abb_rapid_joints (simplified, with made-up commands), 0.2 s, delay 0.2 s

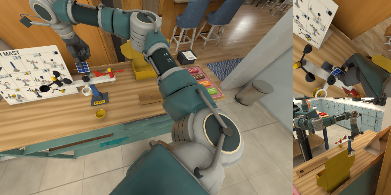R joints 101 26 -90 64 90 -97 69, 633 -99 237, -43 25 -87, 74 -45 -50, 0, tips 16 37 123, 16 54 124, 6 45 63, -10 43 56, -22 42 51. Torso joints 721. Base. Head -44 56. Camera 106 -52 560, 40 -38 -83, -69 -73 0
MoveAbsJ [100.9,25.7,-89.9,64.2,89.8,-96.6,69.2], v10, fine, tool0;
g_MoveTo 0.0;
Set_thumb [15.6,36.8,123.3];
Set_index [16.4,54.4,124.2];
Set_middle [6.5,45.2,63.1];
Set_ring [-9.8,43.1,56.1];
Set_little [-21.7,41.6,50.8];
Set_torso [720.6];
Set_base [0.0,0.0,0.0];
Set_head [-43.5,55.9];

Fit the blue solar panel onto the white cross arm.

MoveAbsJ [100.2,26.0,-90.1,65.1,89.1,-95.8,69.8], v30, fine, tool0;
Set_thumb [16.3,43.6,120.7];
Set_index [17.1,47.6,121.7];
Set_middle [6.4,45.2,63.3];
Set_ring [-9.9,43.4,56.1];
Set_little [-21.4,41.6,50.7];
Set_base [-0.3,0.0,0.0];
Set_head [-43.4,55.8];
